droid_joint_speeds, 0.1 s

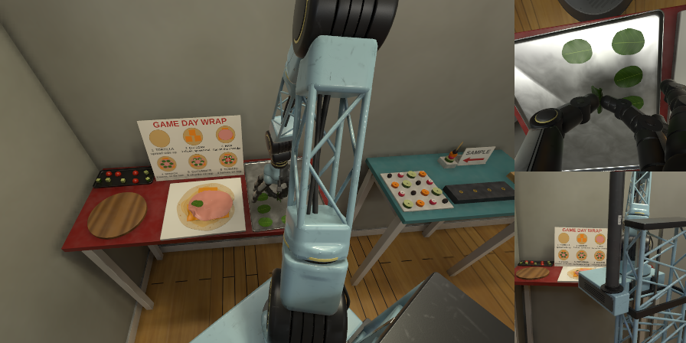R joints 44 26 10 130 -15 26 -69, 449 -288 82, -2 -3 -100, 68 74 -3, 0, tips 0 -13 175, 30 95 176, 0 10 176, -30 95 176. Torso joints 586. Base. Camera 5 154 839, 56 -43 -71, -60 -80 0

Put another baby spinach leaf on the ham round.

[0.00, 0.00, 0.00, 0.00, 0.00, 0.00, 0.00, 1.00, 0.000, 0.000, 0.000, 0.000, 0.000, 0.000, 0.000, 0.000, 0.000, 0.000, 0.000, 0.000, 0.000, 0.000, 0.000, 0.00]
